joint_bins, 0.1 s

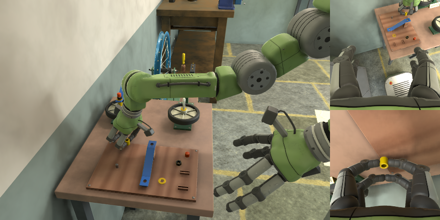R joints -13 27 15 49 14 -88 -29, 675 -111 777, 34 -13 -93, 35 94 0, 12, tips 18 -15 130, 18 12 130, -18 6 127, -18 -7 127. L joints -14 -64 33 143 22 -78 108, 341 134 957, 69 -17 -70, -28 -96 -5, 126, tips 18 74 147, 18 -74 147, -18 -74 147, -18 74 147. Torso joints 705. Base. Camera 420 490 1333, 14 -82 -56, -99 -17 -1

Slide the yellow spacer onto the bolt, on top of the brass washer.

129 124 133 133 132 120 128 0 128 128 128 128 128 128 128 128 128 128 128 128 128 128 128 128 128 128 128 255 128 128 128 128 128 128 128 128 128 128 128 128 128 128 128 128
